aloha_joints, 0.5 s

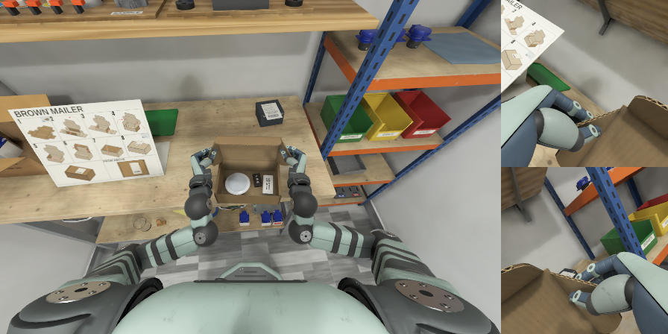R joints 30 34 104 130 -83 46 -101, 501 -113 1079, 78 61 -15, 61 -79 -1, 0, tips 13 35 104, 21 44 104, 3 45 106, -10 46 101. L joints 20 28 114 131 -84 41 -112, 498 124 1082, 84 -53 -14, -53 -85 0, 0, tips 14 -32 104, 17 -42 105, 3 -43 104, -10 -43 101. Torso joints 822. Base. Head 0 56. Camera 122 -3 1543, 56 0 -83, 0 -100 0
[0.358, 0.484, 1.994, 2.279, -1.461, 0.710, -1.952, 0.00, 0.014, -0.032, 0.104, 0.017, -0.042, 0.105, 0.003, -0.043, 0.104, -0.010, -0.043, 0.101, 0.517, 0.596, 1.813, 2.265, -1.444, 0.799, -1.770, 0.00, 0.013, 0.035, 0.104, 0.021, 0.044, 0.104, 0.003, 0.045, 0.106, -0.010, 0.046, 0.101, 0.822, 0.000, 0.000, 0.000, 0.000, 0.978]

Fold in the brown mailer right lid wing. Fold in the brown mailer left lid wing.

[0.067, 0.138, 2.145, 2.102, -1.389, 0.242, -2.043, 0.00, 0.016, -0.057, 0.092, 0.016, -0.026, 0.097, 0.004, -0.036, 0.101, -0.010, -0.041, 0.100, 0.133, 0.210, 2.084, 2.115, -1.394, 0.335, -1.992, 0.00, 0.016, 0.059, 0.092, 0.016, 0.030, 0.097, 0.004, 0.033, 0.100, -0.010, 0.045, 0.101, 0.823, 0.000, 0.000, 0.000, 0.000, 0.978]
